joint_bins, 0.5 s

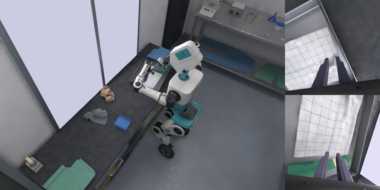R joints 105 65 -115 128 58 -58 -28, 488 -237 65, 54 11 -83, 82 17 55, 23. L joints 88 9 -84 86 82 -95 -109, 469 -8 74, 8 2 -100, 9 100 3, 22. Torso joints 253. Base. Camera -290 1231 1639, 33 -53 -78, -81 -58 6

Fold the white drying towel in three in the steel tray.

136 125 132 126 157 114 117 45 127 128 133 133 130 122 182 44 128 128 128 128
